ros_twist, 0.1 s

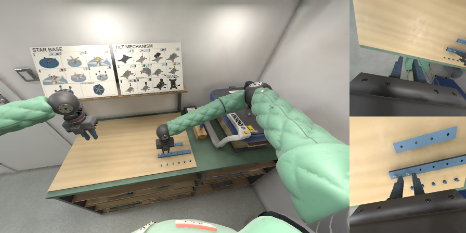R 567 13 811, 0 0 -100, 6 -100 0, 24. L 535 371 1059, 0 0 -100, 6 -100 0, 26. Base. Head -6 43. Camera 145 -4 1533, 72 -8 -69, -10 -100 0

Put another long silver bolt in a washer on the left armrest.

right_twist: {linear: {x: 0.000, y: 0.000, z: 0.000}, angular: {x: 0.00, y: 0.00, z: 0.00}}
right_gripper: {position: 0.024}
left_twist: {linear: {x: 0.000, y: 0.000, z: 0.000}, angular: {x: 0.00, y: 0.00, z: 0.00}}
left_gripper: {position: 0.026}
cmd_vel: {linear: {x: 0.000, y: 0.000}, angular: {z: 0.00}}
head: {pan: 0.00, tilt: 0.00}
